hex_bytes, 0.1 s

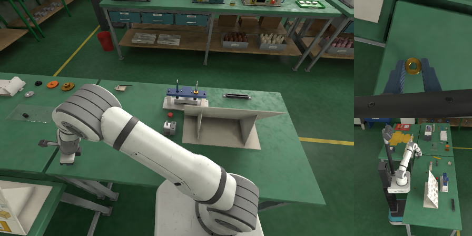R -518 721 282, -45 89 -9, -21 -1 98, 24. Base. Head -2 53. Camera 764, 0 80 60, 100 0 0

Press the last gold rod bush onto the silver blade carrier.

7CB83B75581C7F77E8FD3800800800800800
